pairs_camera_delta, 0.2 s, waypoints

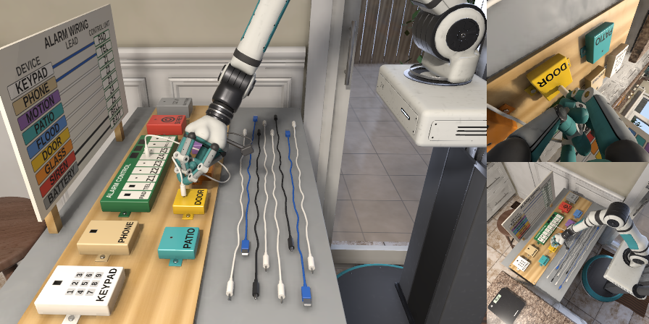R -127 39 874, -45 89 -7, -84 -45 -30, 15, tips 0 32 88, 7 -1 143, -1 -7 126, -4 7 143, 17 5 105. Base. Camera 1377, -1 -87 -49

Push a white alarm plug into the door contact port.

position x=+2 y=+9 z=+6 rotation rx=+0.2 ry=+0.2 rz=-0.3 grip=+4 thumb thumb_x=+0 thumb_y=-4 thumb_z=+12 index index_x=-14 index_y=+4 index_z=-10 middle middle_x=-9 middle_y=-6 middle_z=-14 ring ring_x=+8 ring_y=-12 ring_z=-10 little little_x=+4 little_y=+2 little_z=-11 | base forward=+0 left=+0 turn_left=+0.0
